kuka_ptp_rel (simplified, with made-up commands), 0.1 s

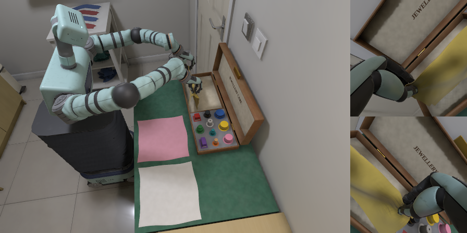R joints 126 48 -108 83 -115 62 -128, 682 -99 131, 0 0 -100, 100 0 0, 1, tips 11 29 105, 17 41 105, 2 45 106. L joints 94 41 -53 82 83 -102 88, 681 84 132, 0 0 -100, -100 0 0, 0, tips 13 -36 103, 17 -47 105, 3 -48 103. Torso joints 128. Base. Camera 535 -813 883, 3 60 -80, 99 -13 -7

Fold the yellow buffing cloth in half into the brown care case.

R: PTP_REL {A1 -0.77, A2 -0.52, A3 0.01, A4 -1.17, A5 0.09, A6 -0.61, A7 -0.32}
R: GRIP(0.0)
L: PTP_REL {A1 -0.36, A2 -0.46, A3 -0.13, A4 -0.80, A5 -0.88, A6 0.92, A7 -0.67}
L: GRIP(0.3)
